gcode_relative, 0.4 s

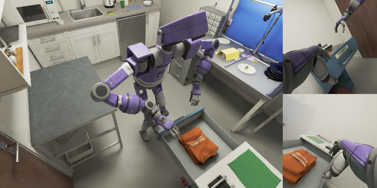R 446 -187 161, 42 26 -87, 87 15 47, 68, tips 15 5 125, 21 88 126, 4 88 125, -13 89 121. L 282 171 50, 33 -41 -85, -69 52 -51, 68, tips 15 -6 124, 21 -88 126, 4 -88 126, -13 -89 121. Base. Camera 695 -566 973, -57 34 -75, 51 86 0

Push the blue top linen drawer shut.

T1 G91 G1 X-3.3 Y-11.3 Z3.6 A-0.3 B-2.6 C0.9 S67.6
T2 G91 G1 X1.4 Y-13.6 Z-32.5 A0.1 B-0.5 C0.0 S67.8
